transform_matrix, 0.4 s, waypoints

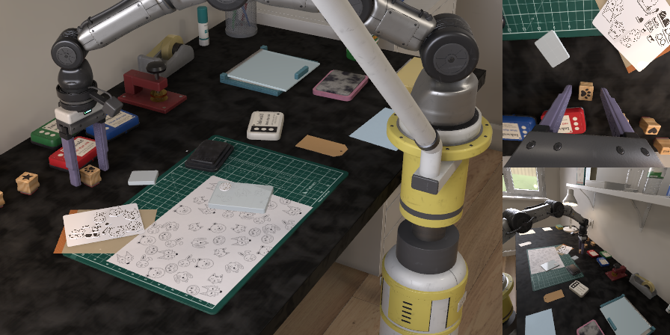R 547 286 27, 0 0 -100, 14 99 0, 56. Camera -397 1226 814, 46 -72 -52, -85 -52 -3
matrix: -0.990 0.138 -0.003 0.547 0.138 0.990 -0.001 0.286 0.003 -0.001 -1.000 0.027; gripper: 0.056

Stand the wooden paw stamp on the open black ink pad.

matrix: -0.990 0.138 -0.002 0.547 0.138 0.990 0.000 0.286 0.002 0.000 -1.000 0.025; gripper: 0.016
